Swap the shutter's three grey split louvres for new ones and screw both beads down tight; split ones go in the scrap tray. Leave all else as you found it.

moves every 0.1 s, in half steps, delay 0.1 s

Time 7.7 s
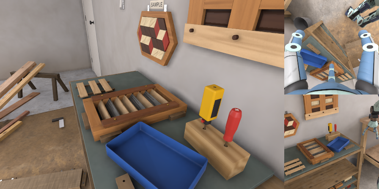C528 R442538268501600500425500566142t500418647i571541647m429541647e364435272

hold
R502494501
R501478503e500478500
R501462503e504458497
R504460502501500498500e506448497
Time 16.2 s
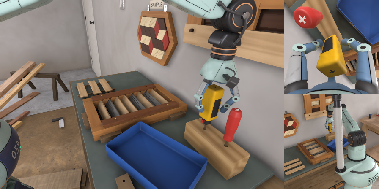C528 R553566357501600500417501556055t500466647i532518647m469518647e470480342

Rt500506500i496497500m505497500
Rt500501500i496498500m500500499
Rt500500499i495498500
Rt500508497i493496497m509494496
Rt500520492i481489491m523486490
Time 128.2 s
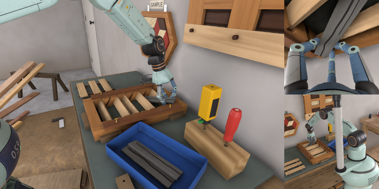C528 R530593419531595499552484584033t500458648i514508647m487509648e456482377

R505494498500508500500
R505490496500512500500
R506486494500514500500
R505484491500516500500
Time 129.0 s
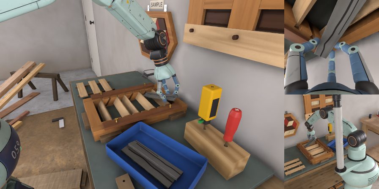C528 R532587416530595493567484572033t500458648i514508647m487509648e455481376

R498468495510504510500
R496470495513498514500
R496476500515496515500
R495484502513496514500
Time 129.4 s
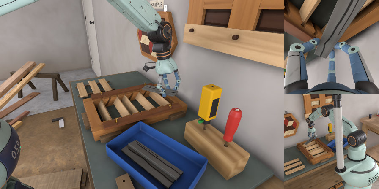C528 R531580416523597500570484570033t500458648i514508647m487509648e455476373

R498492499509498509500
R500496500
hold
hold
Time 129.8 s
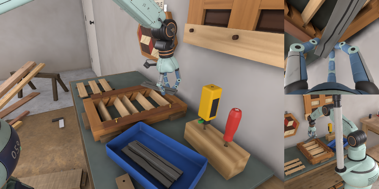C528 R531579416517598506570484570033t500458648i514508647m487509648e456475370

hold
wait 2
R496500475499498502500
R491498445499498506500
R489494421500498509500
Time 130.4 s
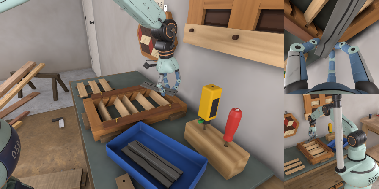C528 R530579412516599505569485571033t500458648i514508647m487509648e456474369

R486494410499498511500
R487496404499498511500
R487498404499498511500
R487498404497498510500
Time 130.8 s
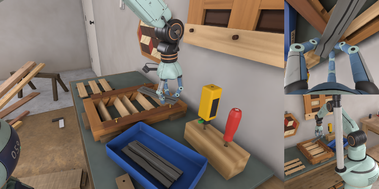C528 R528578392509599505569490572033t500458648i514508647m487509648e457466360

R487500404495498509500
R489500405496500507500
R489502405496500507500
R490504403494500506500
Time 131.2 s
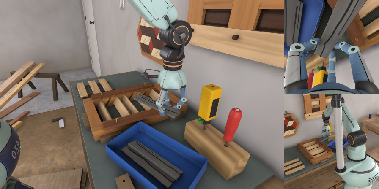C528 R525578371503600503569496572033t500458648i514508647m487509648e458461350

R490504403493500505500
R490504403493500505500
R490504403494500506500
R490512406495500504500
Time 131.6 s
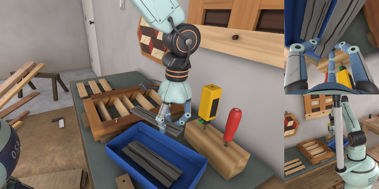C528 R523579350500600498569501573033t500458648i514508647m487509648e459459341

R491520413495500504500
R491540433
R495558459497500501500
R497566476
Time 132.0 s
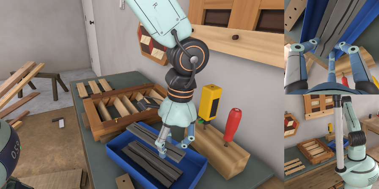C528 R521586333497600496569505573033t500458648i514508647m487509648e461460333

R499562486
R498550492
R497536496
R501520498
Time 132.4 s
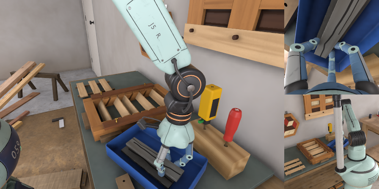C528 R521598330497600496569505573033t500458648i514508647m487509648e466468331

hold
Ri499500499
hold
Rt500492499
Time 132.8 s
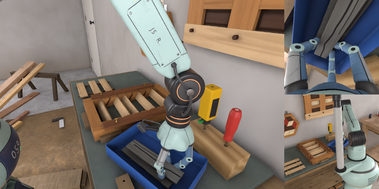C528 R521599330497600496569505573033t500458648i514509647m487508647e467470331

Rt500483499i500498499m500494499
Rt500481499
Rt500480498i499500500m501498499
Rt500497500i500501500
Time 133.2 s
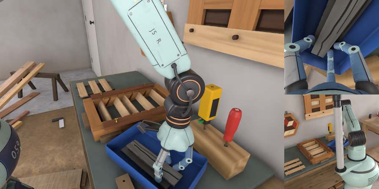C528 R521600330497600495569505573042t500441647i513508646m487503646e467470331

Rt500506501
Rt500511501
hold
hold
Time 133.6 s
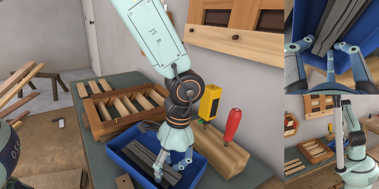C528 R521600330497600495569505573040t500444648i513508646m487503646e467470331

hold
Rt500501500
hold
hold
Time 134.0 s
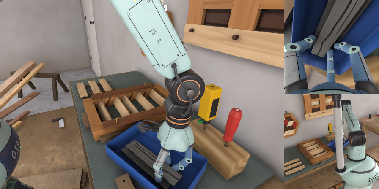C528 R521600330497600496569505573039t500446647i513508646m487503646e467470331

hold
R500474500t500513499i515508501m487510501
R499444502t500504499i530517500m469522500
R497418505500502500500m471521500
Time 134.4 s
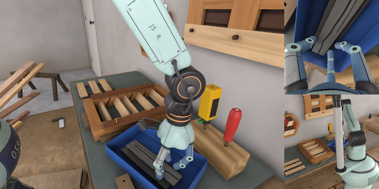C528 R521596330497600496569505573043t500452647i519512647m482507647e466468331

R491410516500506500500
R475432546500514500500
R460464576500522500500i503501500
R452488590500528500500m499501500
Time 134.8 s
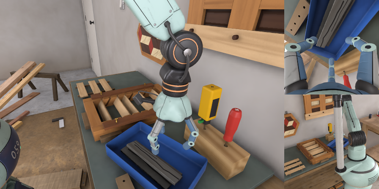C528 R517580337498600496574505567083t500450646i543525646m457524646e458456333

R451498592503530499500
R451502592503528499500
R451500592503528499500
R451500594501530498500
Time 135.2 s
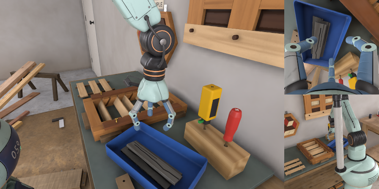C528 R506580357498600497587503550084t500450646i543525646m457525646e452452343

R450502596501530498500
R451500594503528499500
R451500594503530499500
R451500592503530499500
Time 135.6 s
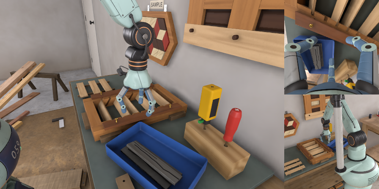C528 R495579377499600498596502529084t500450646i543525646m457525646e447449353

R451502594503528499500
R450502596503528499500
R450502596503530499500
R453500593503530499500
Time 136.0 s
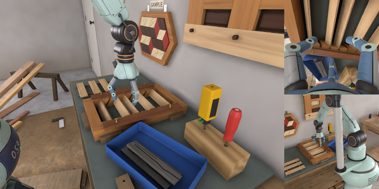C528 R483580398500600500600500507084t500450646i543525646m457525646e441449363

R453500593501530498500
R451500592501528498500
R451500594503528499500
R451500594503530499500
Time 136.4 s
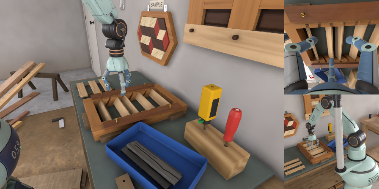C528 R472580419501600500599499485084t500450646i543525646m457525646e435452373

R451500594503530499500
R450502596503530499500
R452500595502528496500
R451502592502528496500
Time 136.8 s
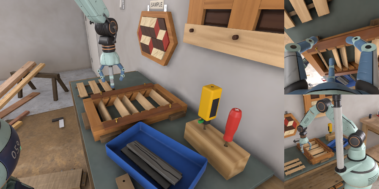C528 R461580439502600501593499463084t500450646i543525646m457525646e429456383

R451504592503526499500
R454514591503522499500
R459524587503518499500
R462536582503512499500
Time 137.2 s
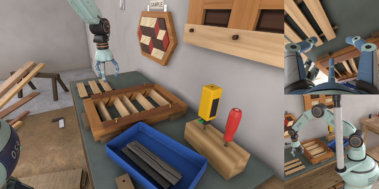C528 R451582459504600501585498447084t500450646i543525646m457525646e423464394

R464542574
R471540561
R480532544500500500500
R490518522
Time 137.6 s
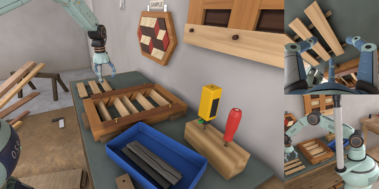C528 R443590474504600502583498444084t500450646i543525646m457525646e418477404

hold
hold
hold
hold
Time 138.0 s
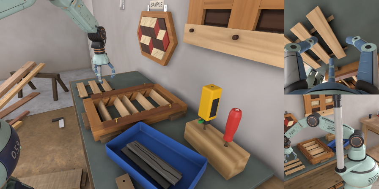C528 R442592475504600502583498444084t500450646i543525646m457525646e418481406

hold
R500500500
hold
R499498502
hold
R500500500
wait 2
R496522498
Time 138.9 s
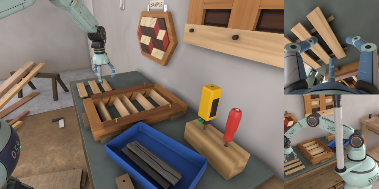C528 R442591476504600502583498444084t500450646i543525646m457525646e418481406

R493542496502498501500
R495548497
R498542499
R500524500
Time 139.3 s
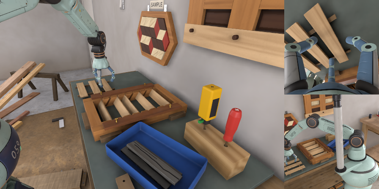C528 R441598475503600502583498445084t500450646i543525646m457525646e418484407

hold
hold
hold
Ri491495500
Ri494496502
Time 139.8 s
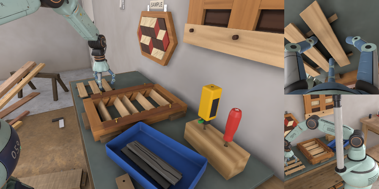C528 R441602475503600502583499445084t500450646i543525646m457525646e418486408

Ri495497503
Ri495497502
Ri495497502
Ri494497502
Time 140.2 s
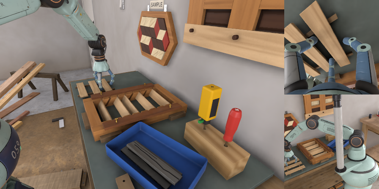C528 R441602475503600502583499445078t500450646i536521649m457525646e418486408

Ri494496501
Ri492496500
Ri491495499
Ri491495499
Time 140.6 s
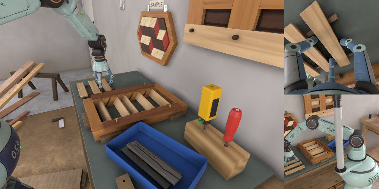C528 R441601475503600502583499445072t500450646i529517650m457525646e418486408

Ri491495499
Ri492495499
Ri492495499
Ri491495498
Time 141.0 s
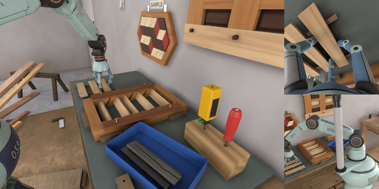C528 R441601475503600502583499445069t500449646i523513650m456524646e418486408

R498496499i491495498
R498474499t500501500
R500446500i492495498m502502500
R501424498i493495498m503502500
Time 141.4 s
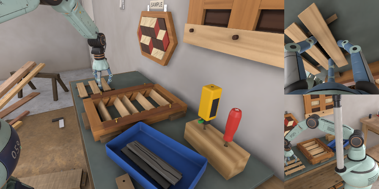C528 R441598475503600502583499445069t500449646i522513651m455524646e418484407

R505414491502500501500
R517422466511500501500
R528442438521500503500
R537470416529502498500
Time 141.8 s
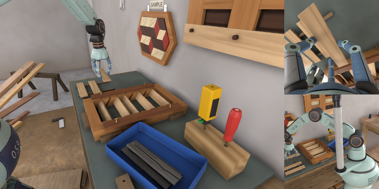C528 R444581470503600509583502445069t500449646i523513651m455524646e418470400

R542490402532506492500
R542500400531506485500
R538502407526508482500
R530502430518506485500
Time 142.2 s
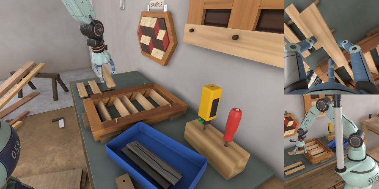C528 R453578451511594531582510443069t500449646i523513651m455524646e422452384

R518502455511504488500
R514504467507504488500
R517504466505504487500
R517502466505504487500
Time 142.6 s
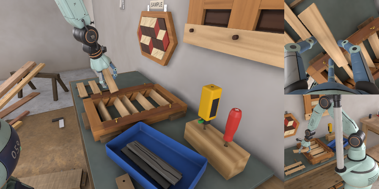C528 R458579441521589539580507441069t500449646i523513651m455524646e424447378

R521502454506504481500
R527502435508506473500
R533502424505506466500
R533502424501506464500
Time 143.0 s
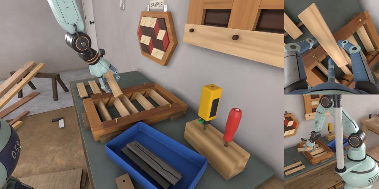C528 R464579429537582543578497438069t500449646i523513651m455524646e425446375

R531504428498506462500
R529502431495506463500
R527508435491506463500
R525516438488504464500
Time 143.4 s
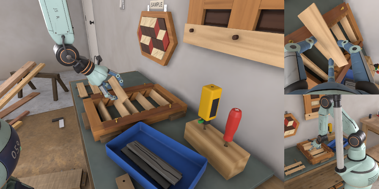C528 R471578414560569540572475435069t500449646i523513651m455524646e428448375

R516530454490504472500
R505542478496502486500
R498536495
R496518498
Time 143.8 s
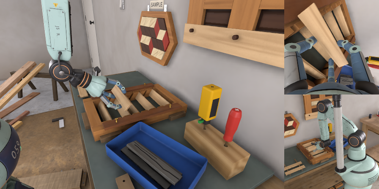C528 R474585405571561535566460436069t500449646i523513651m455524646e434459382

hold
hold
R500500500
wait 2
R499504497502504501500
